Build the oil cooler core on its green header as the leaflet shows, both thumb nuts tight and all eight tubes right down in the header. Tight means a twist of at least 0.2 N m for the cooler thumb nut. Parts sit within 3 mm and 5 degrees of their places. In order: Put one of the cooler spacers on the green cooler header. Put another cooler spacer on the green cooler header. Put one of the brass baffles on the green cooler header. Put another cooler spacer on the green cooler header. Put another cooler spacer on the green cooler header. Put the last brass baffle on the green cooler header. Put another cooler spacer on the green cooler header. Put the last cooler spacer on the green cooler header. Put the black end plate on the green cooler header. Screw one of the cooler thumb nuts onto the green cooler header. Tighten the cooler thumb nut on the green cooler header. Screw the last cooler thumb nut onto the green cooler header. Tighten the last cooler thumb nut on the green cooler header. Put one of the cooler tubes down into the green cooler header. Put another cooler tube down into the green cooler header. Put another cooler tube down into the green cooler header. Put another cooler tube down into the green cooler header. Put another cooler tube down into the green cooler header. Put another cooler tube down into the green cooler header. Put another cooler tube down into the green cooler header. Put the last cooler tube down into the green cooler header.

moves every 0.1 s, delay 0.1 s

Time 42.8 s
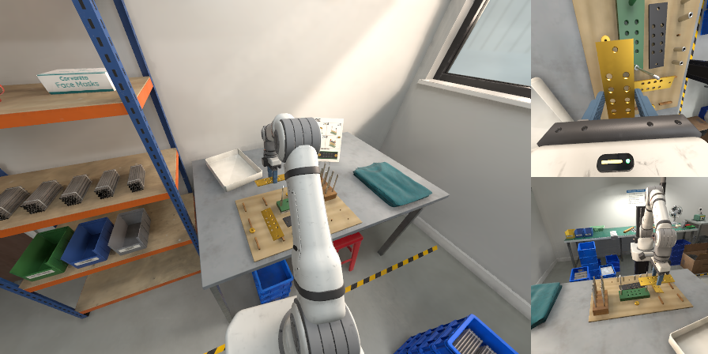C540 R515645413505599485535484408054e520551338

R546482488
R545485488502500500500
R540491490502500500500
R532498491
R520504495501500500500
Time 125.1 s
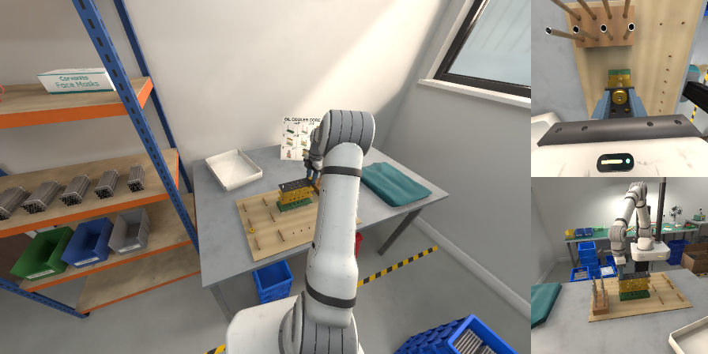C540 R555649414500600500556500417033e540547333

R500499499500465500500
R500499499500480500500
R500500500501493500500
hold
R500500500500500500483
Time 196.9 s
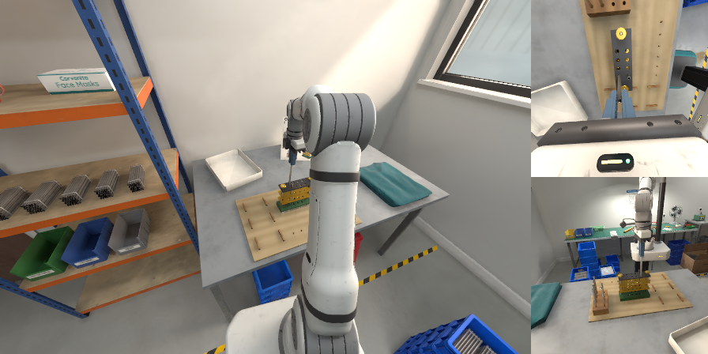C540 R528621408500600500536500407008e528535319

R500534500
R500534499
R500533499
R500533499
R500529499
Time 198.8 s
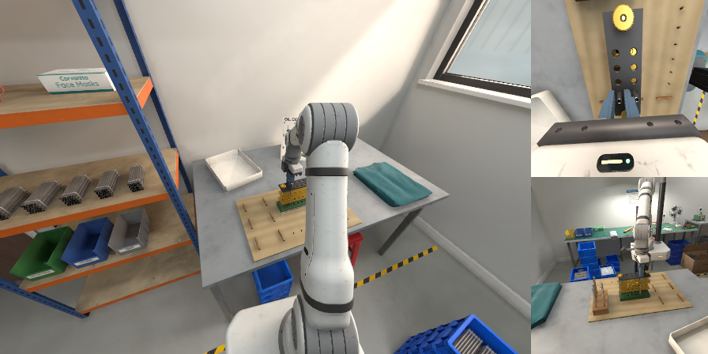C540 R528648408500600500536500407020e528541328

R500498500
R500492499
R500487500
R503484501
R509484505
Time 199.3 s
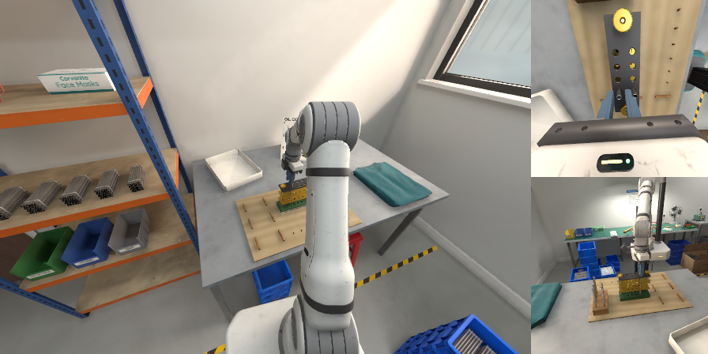C540 R528643408500600500536500407020e529540326

R520488511
R531494519
R541499524
R546501527
R547502527
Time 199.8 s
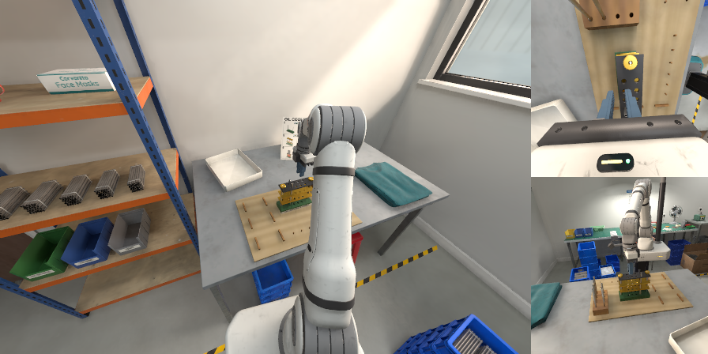C540 R546640418499600500536500407020e536546333

R547503527500500499500
R547505528
R545507527
R538509522
R529510517
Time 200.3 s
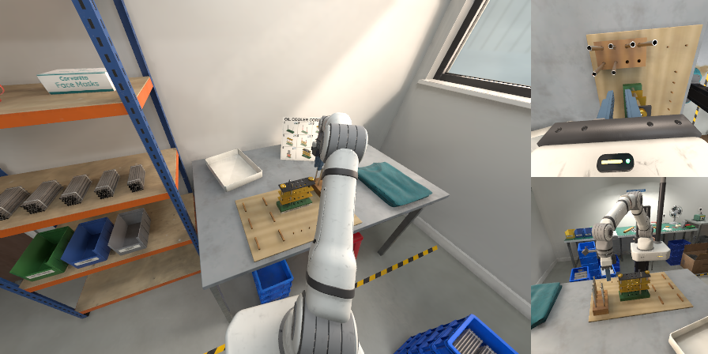C540 R570643432500600499536499407020e548561345

R517514510
R507517504
R501515501
R500512500
hold
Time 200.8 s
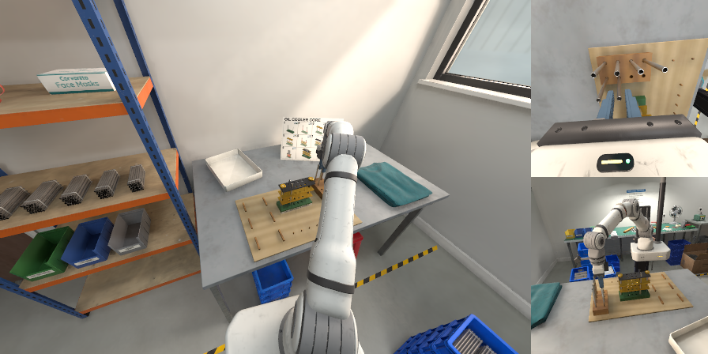C540 R575651435500600500536500407020e551568349

R500502500
hold
hold
R500499500500500500481
R500499499
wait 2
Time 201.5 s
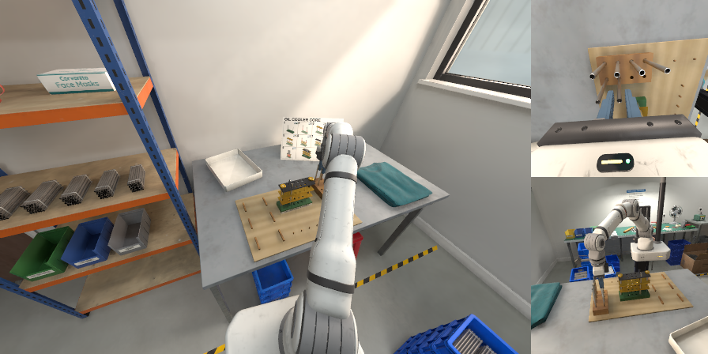C540 R575652435500600500536500407011e551568349

hold
hold
R500498500
R500492500
R500484500
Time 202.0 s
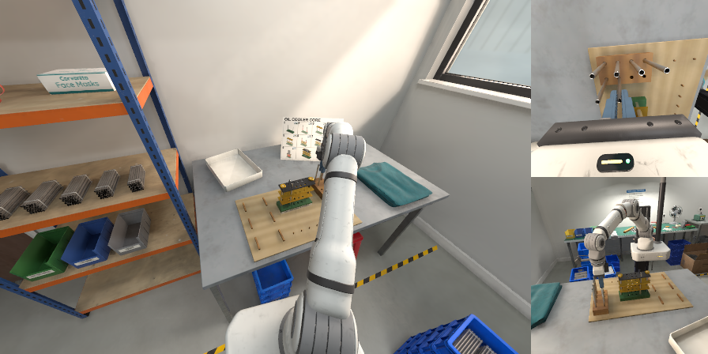C540 R575650435500600500536500407008e551567348

R500471500
R500460499
R498452498
R496448496
R491448492
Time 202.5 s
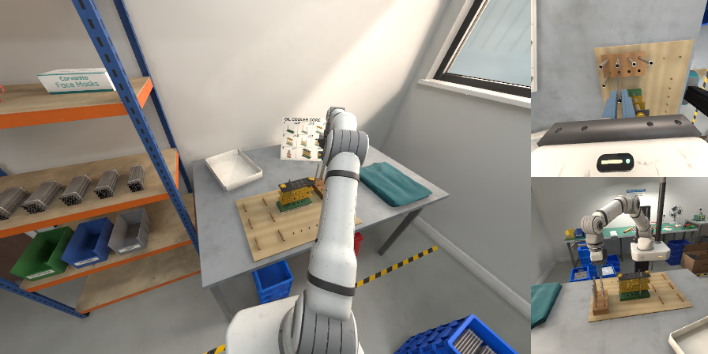C540 R573626434500600500536500407008e550562345

R485451487
R477459481
R470468476
R464480470
R460490467
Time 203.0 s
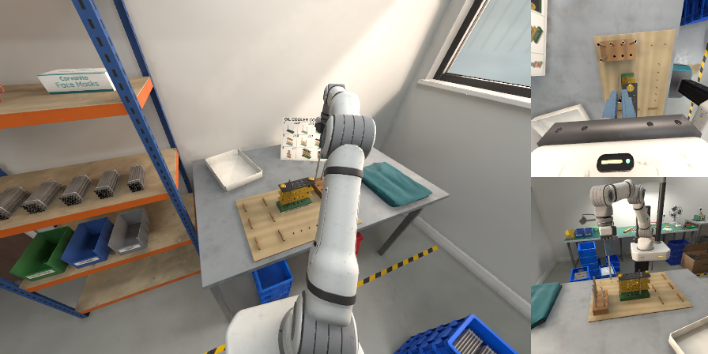C540 R560609424500600500536500407008e542546332

R459497465
R459501466
R462504468
R467506472
R477508481
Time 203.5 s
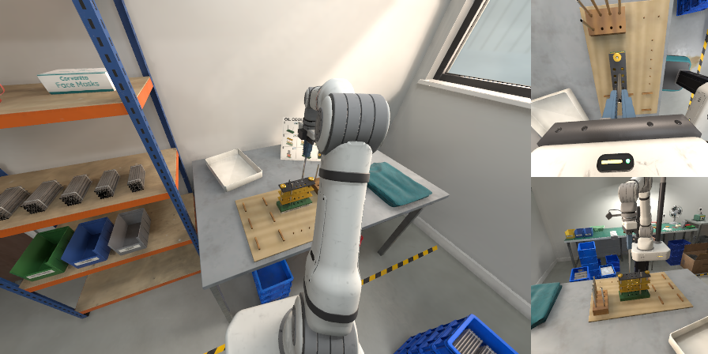C540 R538610405500600500536500407008e532533315

R487508489
R495506496
hold
hold
hold
R500501500
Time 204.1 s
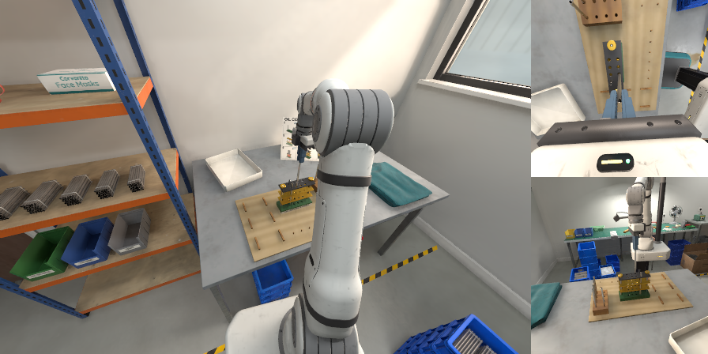C540 R536612403500600500536500407008e531532313

R500504500
R500507500
R500509500
R500513500
R501519499
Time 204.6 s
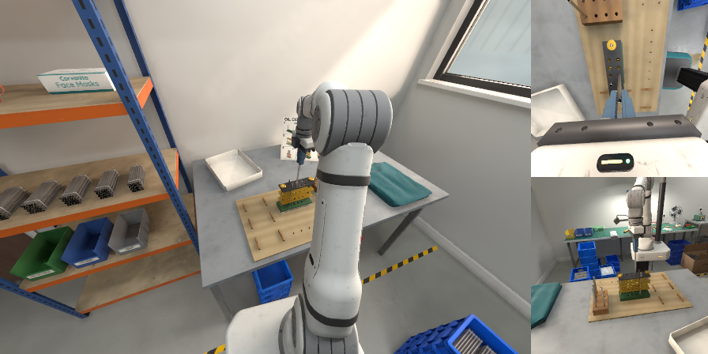C540 R536617403500600500536500407008e531532314

R500526500
R500531500
R500533500
R500534499
R500534499
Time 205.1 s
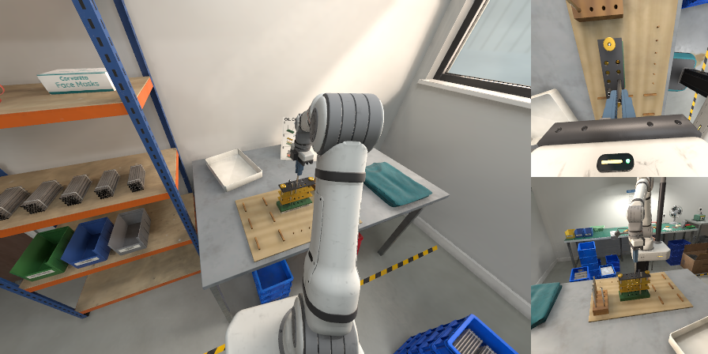C540 R536633403500600500536500407008e531535319

R500532500
R500527500
R500521499
R500515499
R500510499
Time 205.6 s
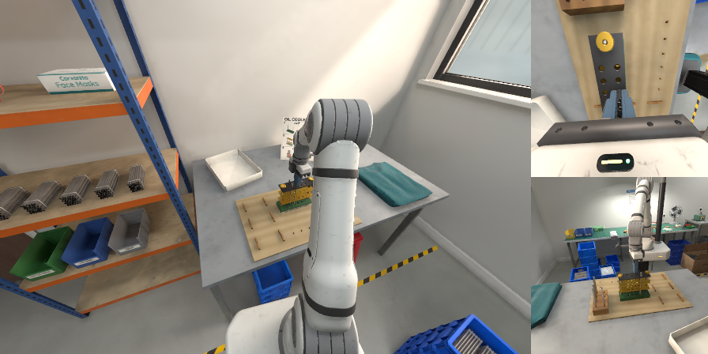C540 R536647403500600500536500407008e532539324

hold
hold
R500501500
hold
R500501499499500500512
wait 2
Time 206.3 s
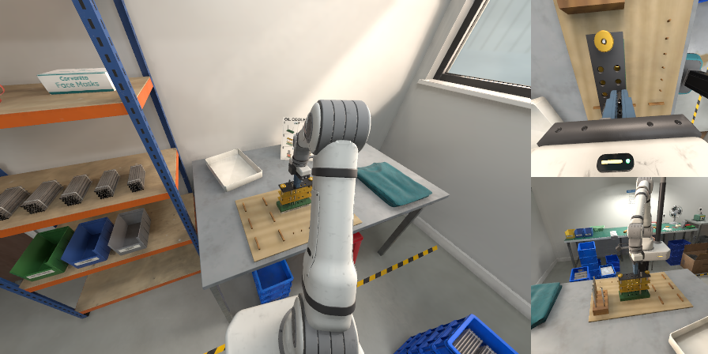C540 R536648403500600499536499407015e532539325

hold
R501498501
R501493501
R500486500
R501480501
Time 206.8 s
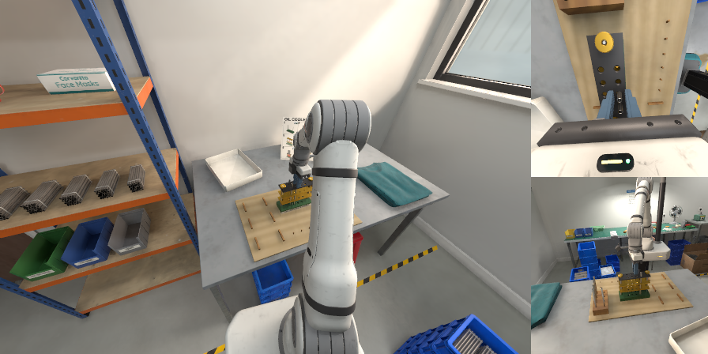C540 R536645403500600499536499407020e532538324

R504479504
R512485513
R519492522
R527497531
R532499536
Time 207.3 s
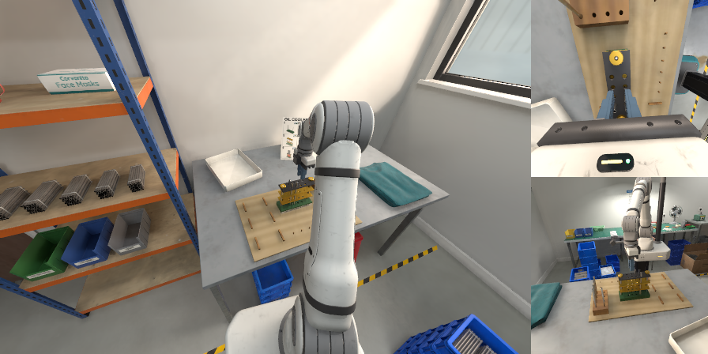C540 R544638412500600499536499407020e535542328

R534500539501500500500
R535500540
R535500539
R534500538
R531500535
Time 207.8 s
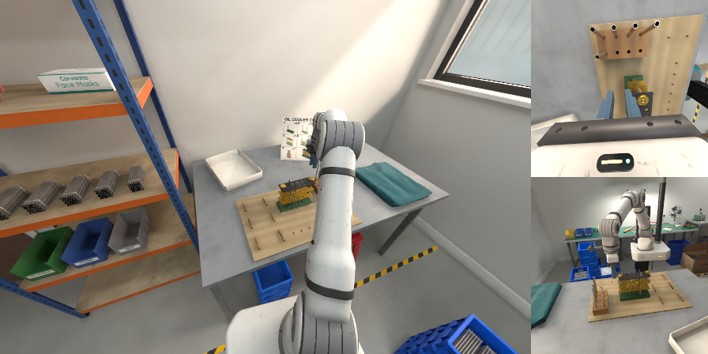C540 R564638436500600499536500407020e544560345

R526502530
R518509521
R510517512
R505522505
R502524502
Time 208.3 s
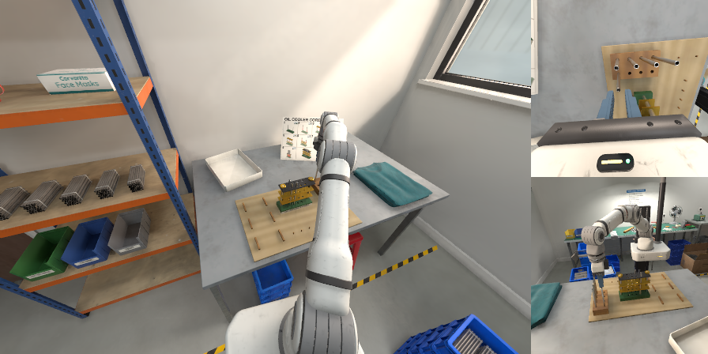C540 R571645444500600500536500407020e550576354

R500520500
R499514500
R500507500
hold
hold
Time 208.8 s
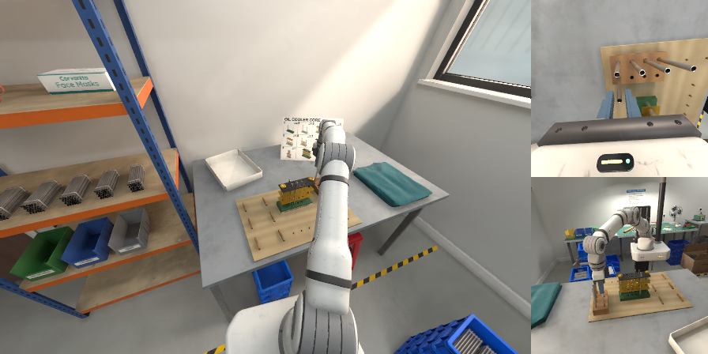C540 R572652444500600500536500407020e550577355

hold
R500499499500500500481
hold
R500500500
hold
hold
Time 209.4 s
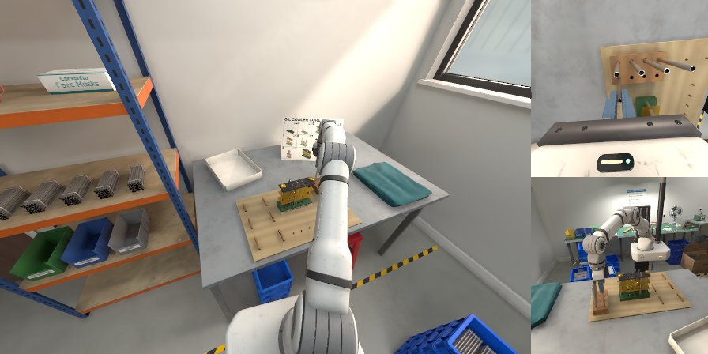C540 R572652444500600500536500407008e550577355

hold
R500497500
R500490500
R500478500
R500466499
R497458497
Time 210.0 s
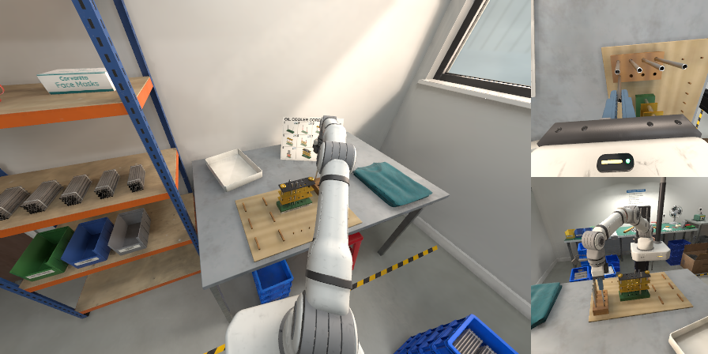C540 R572643444500600500536500407008e550575354

R492454493
R484457486
R476463478
R469469472
R465474468
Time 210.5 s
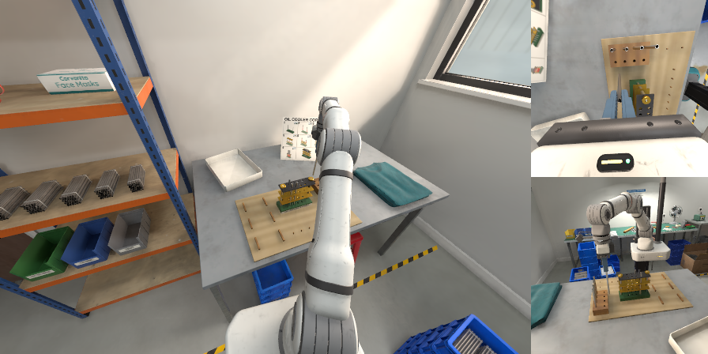C540 R561622435500600500536500407008e543558343

R464477467
R463477467
R463478467
R465479468
R469486472
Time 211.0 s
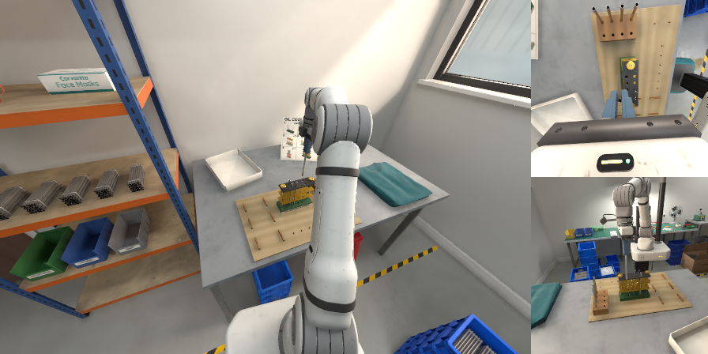C540 R540609416500600501536500407008e533539325

R475495478
R483505485
R491511492
R497510497
hold
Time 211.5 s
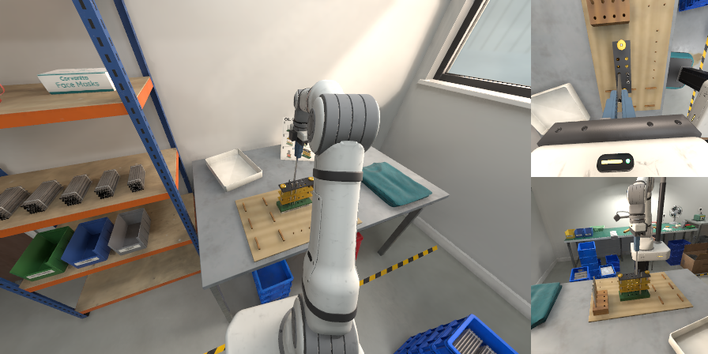C540 R534612410500600500536500407008e530535318

R500501500
hold
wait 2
R500502500
R500504499
R500507499
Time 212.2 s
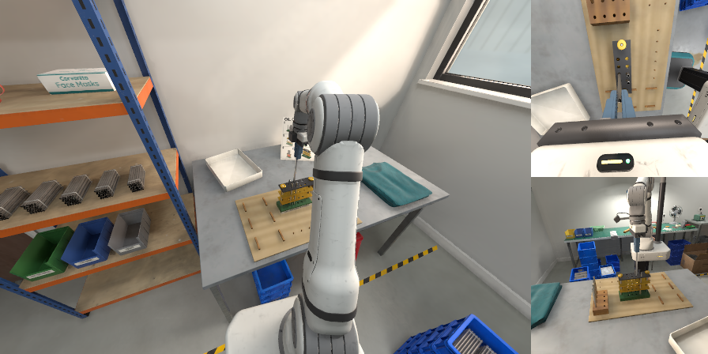C540 R533613410500600500536500407008e530535319

R500508500
R500513500
R500522501
R500536501
R500539501
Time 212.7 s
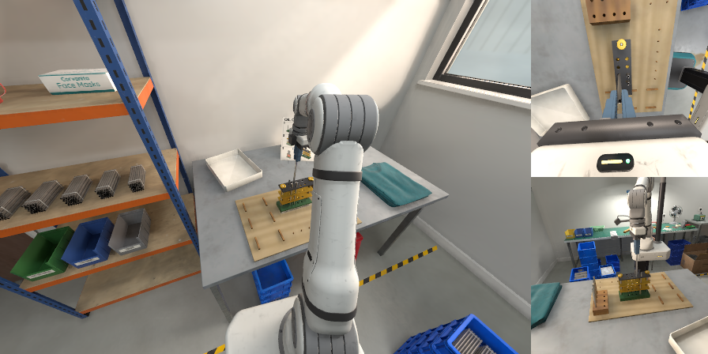C540 R533620410500600500536500407008e530536321

R500533499
R500532499
R500534500
R500532500
R500527499
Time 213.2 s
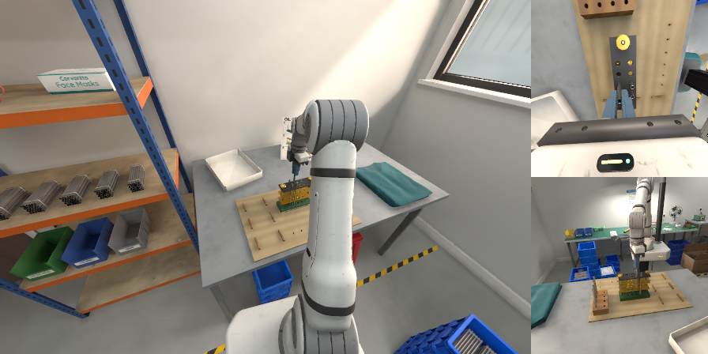C540 R533641410500600500536500407008e531540326

R501520499
R500515500
R500510500
R500505500
hold
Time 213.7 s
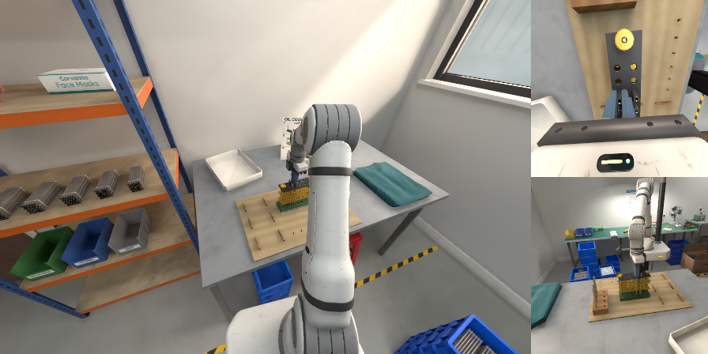C540 R533648410500600500536500407008e531542329

hold
hold
R500500499500500500512
hold
hold
hold
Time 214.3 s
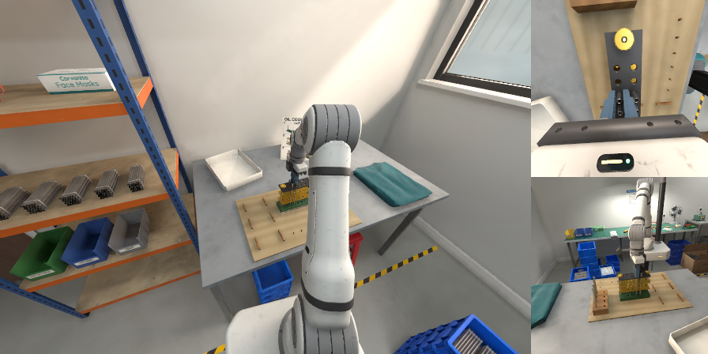C540 R533648410500600500536500407020e531542329

hold
hold
R500496500
R500490500
R502483500
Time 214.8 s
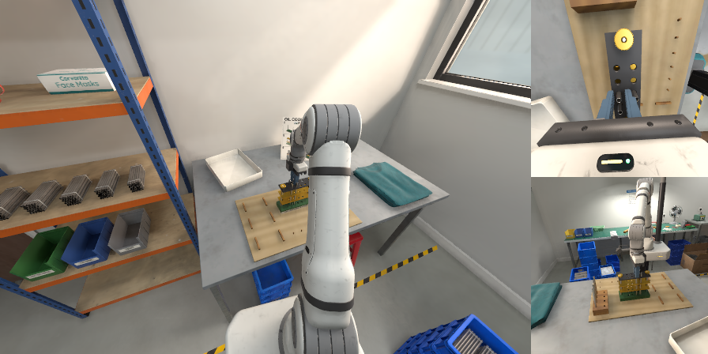C540 R533646410500600500536500407020e531542328

R504479501
R511480502
R523485505
R536491508
R545497510
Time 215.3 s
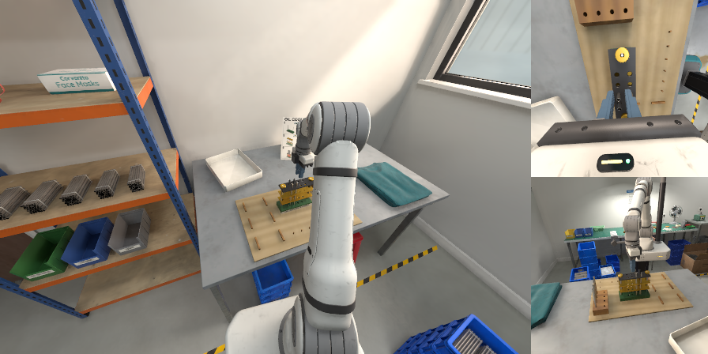C540 R543638412500600500536500407020e535541327

R549502510
R549504510
R549505511
R550506511
R549508510
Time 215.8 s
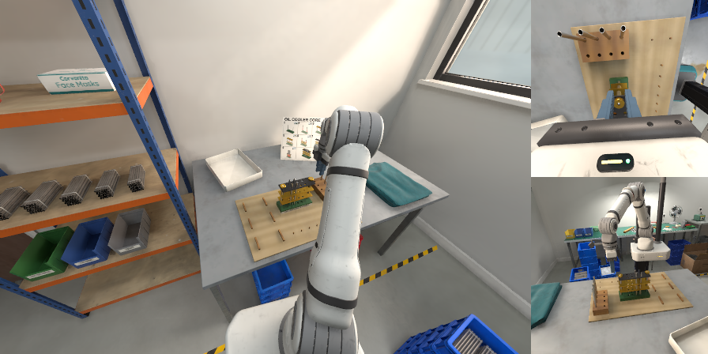C540 R570640418500600500536500407020e547548334

R548509510
R543510509
R534510507
R522512505
R510515502
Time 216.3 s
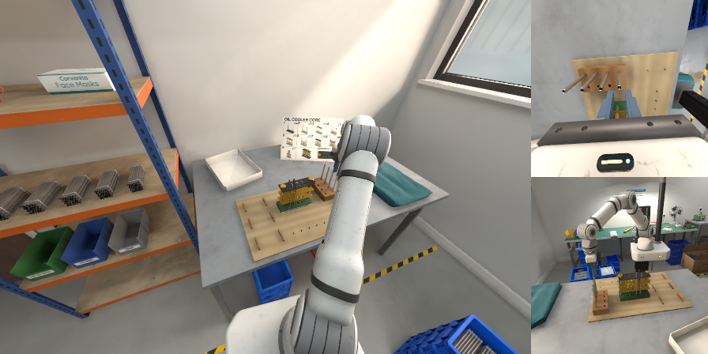C540 R590646422500600500536500407020e558558340

R503516501
R500514500
R500509500
hold
hold
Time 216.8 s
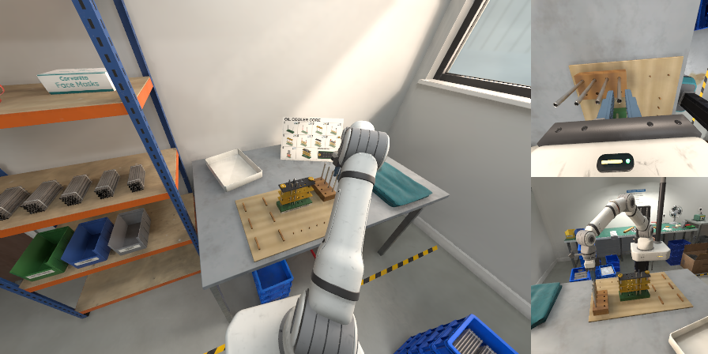C540 R591652422500600500536500407020e559561341

hold
R500500499500500500481
hold
hold
hold
hold
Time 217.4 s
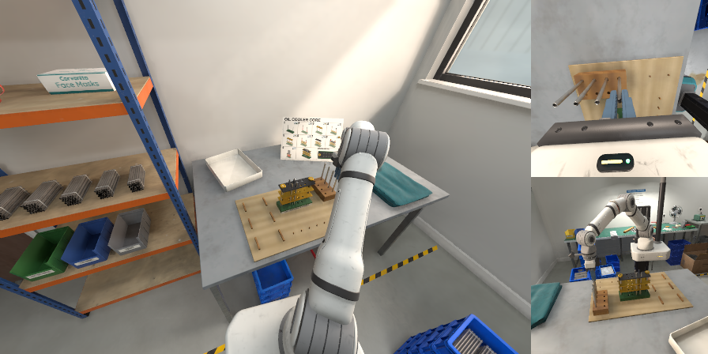C540 R591652422500600500536500407008e558561341

hold
R500496500
R500489500
R500478500
R500465500
R498455499
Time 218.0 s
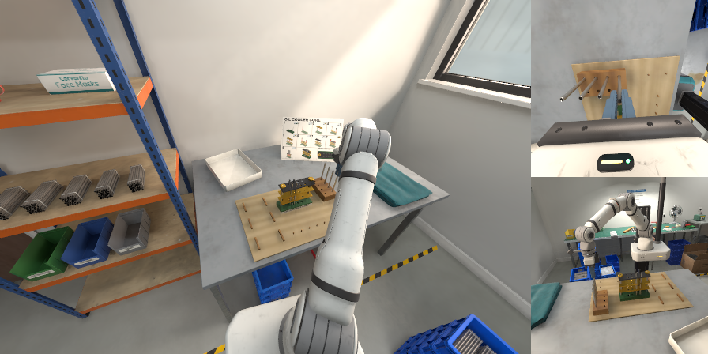C540 R591643422500600500536500407008e558558339

R494450498
R488448496
R480450493
R470457489
R462465487
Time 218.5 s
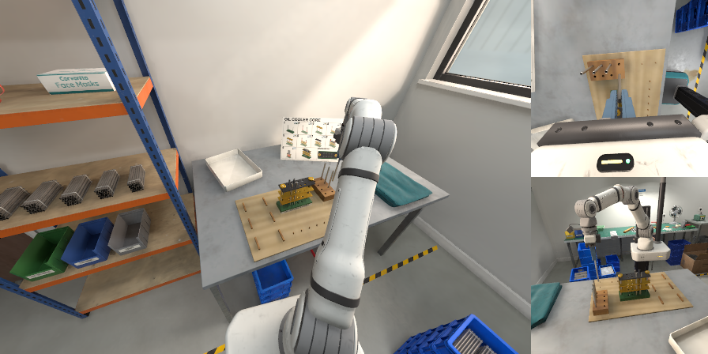C540 R582616419500600500536500407008e551548332

R456474485
R452483483
R450490482
R449494482
R451498484
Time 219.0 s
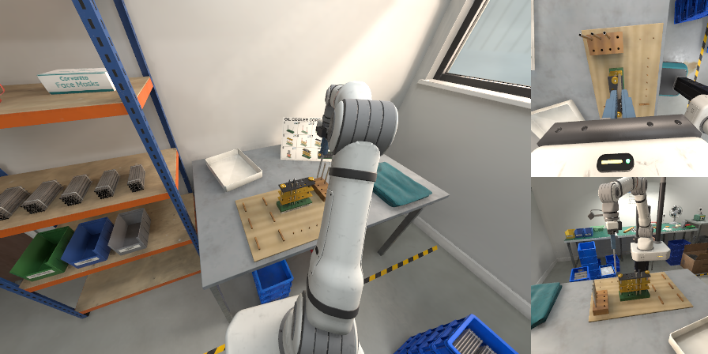C540 R556607410500600500536500407008e539536319

R457504485
R468509489
R482512494
R493510498
R498505499
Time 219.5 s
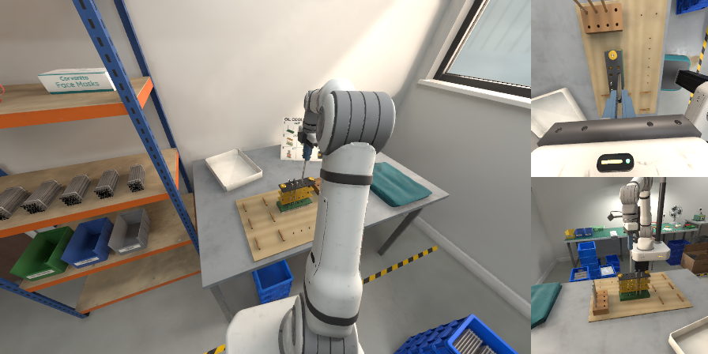C540 R542612405500600500536500407008e533533315

hold
hold
hold
R500502500
R501504500
R501506500
